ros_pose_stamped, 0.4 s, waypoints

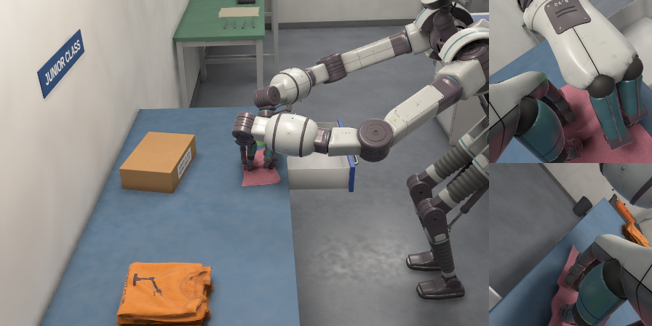R 821 216 822, 18 6 -98, -15 99 3, 32, tips 20 31 153, 30 84 155, 6 84 154. L 895 227 820, 0 -1 -100, -15 99 -1, 31, tips 22 -33 152, 30 -84 154, 6 -86 153. Base. Camera 835 2038 1892, 4 -86 -51, -100 -2 -4
right_pose: {position: {x: 0.8205, y: 0.2162, z: 0.8222}, orientation: {x: -0.076, y: 0.993, z: 0.022, w: 0.091}}
right_gripper: {position: 0.0325}
right_thumb: {thumb_x: 0.0203, thumb_y: 0.0310, thumb_z: 0.1530}
right_index: {index_x: 0.0299, index_y: 0.0840, index_z: 0.1550}
right_middle: {middle_x: 0.0056, middle_y: 0.0837, middle_z: 0.1544}
left_pose: {position: {x: 0.8952, y: 0.2265, z: 0.8204}, orientation: {x: -0.073, y: 0.997, z: -0.003, w: 0.001}}
left_gripper: {position: 0.0309}
left_thumb: {thumb_x: 0.0215, thumb_y: -0.0334, thumb_z: 0.1522}
left_index: {index_x: 0.0296, index_y: -0.0835, index_z: 0.1536}
left_middle: {middle_x: 0.0060, middle_y: -0.0858, middle_z: 0.1535}
base: {forward: 0.0000, left: 0.0000, turn_left: 0.000}

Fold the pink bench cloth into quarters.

right_pose: {position: {x: 0.8210, y: 0.2161, z: 0.8182}, orientation: {x: -0.076, y: 0.993, z: 0.023, w: 0.090}}
right_gripper: {position: 0.0011}
right_thumb: {thumb_x: 0.0228, thumb_y: 0.0505, thumb_z: 0.1484}
right_index: {index_x: 0.0299, index_y: 0.0685, index_z: 0.1509}
right_middle: {middle_x: 0.0056, middle_y: 0.0754, middle_z: 0.1522}
left_pose: {position: {x: 0.8959, y: 0.2266, z: 0.8180}, orientation: {x: -0.077, y: 0.997, z: -0.003, w: 0.000}}
left_gripper: {position: 0.0000}
left_thumb: {thumb_x: 0.0235, thumb_y: -0.0535, thumb_z: 0.1473}
left_index: {index_x: 0.0296, index_y: -0.0695, index_z: 0.1500}
left_middle: {middle_x: 0.0060, middle_y: -0.0755, middle_z: 0.1516}
base: {forward: -0.0004, left: 0.0002, turn_left: 0.000}
